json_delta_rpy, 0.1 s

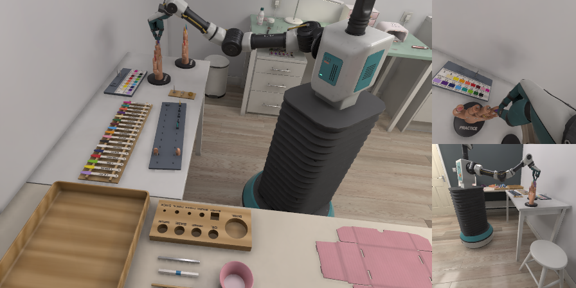R 509 -700 1003, -2 -2 -100, 58 -81 0, 0, tips 15 40 124, 16 52 126, 7 45 62, -10 42 56, -22 42 51. Base. Camera 1004 558 1516, -44 -60 -66, -85 53 8

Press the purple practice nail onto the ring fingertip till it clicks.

{"arm": {"position": {"x": 0.1, "y": 0.1, "z": -0.5}, "thumb": {"thumb_x": -0.1, "thumb_y": -2.1, "thumb_z": 0.2}, "index": {"index_x": -0.5, "index_y": 1.8, "index_z": 0.1}}}
